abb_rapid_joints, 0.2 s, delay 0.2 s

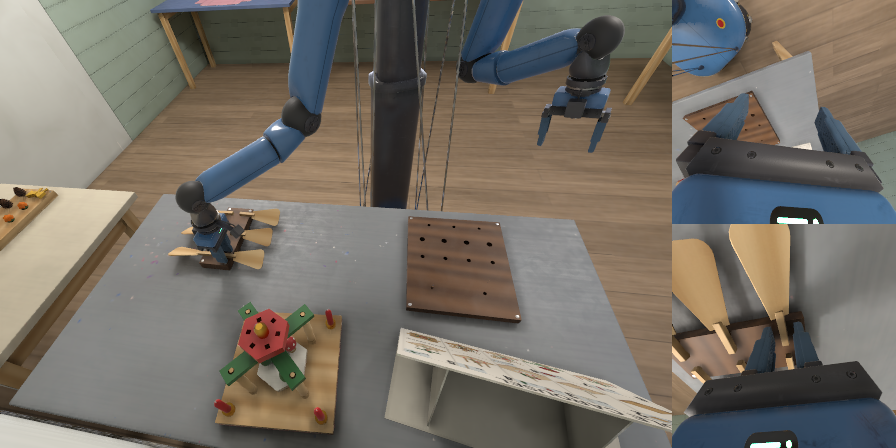R joints 64 15 69 -1 -82 46, 270 -618 23, -1 -4 -100, 94 -35 0, 28. L joints 17 -20 143 0 -112 -66, 310 287 233, 19 6 -98, 73 66 18, 94. Torso joints 818. Base. Camera 845 -347 721, -65 6 -76, 19 98 -8
T_ROB_R: MoveAbsJ [64.1,14.7,68.5,-1.4,-81.6,46.3], vmax, fine, tool0;
T_ROB_R: g_MoveTo 28.3;
T_ROB_L: MoveAbsJ [17.2,-19.9,143.3,-0.1,-112.1,-65.7], vmax, fine, tool0;
T_ROB_L: g_MoveTo 94.0;
Set_torso [817.9];
Set_base [0.0,0.0,0.0];

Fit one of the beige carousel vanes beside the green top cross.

T_ROB_R: MoveAbsJ [64.1,14.8,68.1,-1.4,-81.2,46.3], vmax, fine, tool0;
T_ROB_R: g_MoveTo 0.3;
T_ROB_L: MoveAbsJ [17.1,-19.9,143.3,-0.1,-112.2,-65.6], vmax, fine, tool0;
Set_base [0.0,0.1,0.0];
